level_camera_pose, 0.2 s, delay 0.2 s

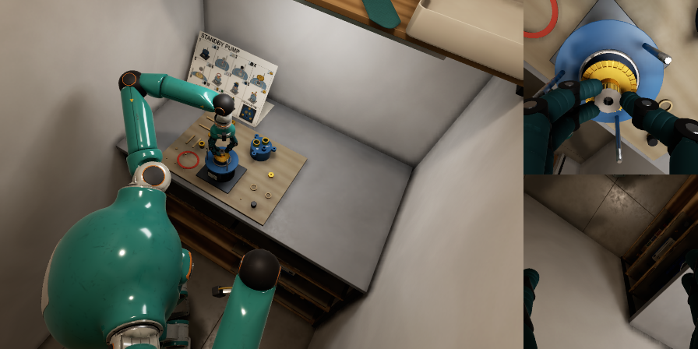R 55 786 183, 0 100 0, -16 0 99, 126, tips 0 -75 146, 12 74 147, -12 74 147. L -47 980 786, 0 100 0, 98 0 19, 16, tips 0 17 145, 12 -15 146, -12 -17 147. Base. Camera 1145, 9 82 57, 99 -11 0
R514697296500600500484500599126t500500500i500500500m500500500 L488745446500600500598500519016t500500500i500500500m500500500 B500500500

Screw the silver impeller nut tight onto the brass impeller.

L488745446500600500571500429001t500488495i500508497m500511496
